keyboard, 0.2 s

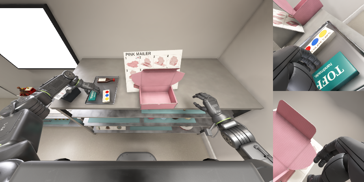R 320 421 267, -20 64 74, -17 -76 62, 24, tips 13 21 105, 17 58 105, 3 58 106, -11 58 103, -23 60 92. L -337 575 425, 5 100 0, -100 5 -8, 60, tips 13 -4 105, 18 -76 105, 3 -77 105, -11 -77 102, -22 -75 92. Base. Head 0 52. Camera 1453, 0 79 62, 100 0 0

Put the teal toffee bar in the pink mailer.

R> x1 L> x5 thumb 0 -4 0 index 0 5 0 middle 0 4 0 ring 0 4 0 little 0 6 1
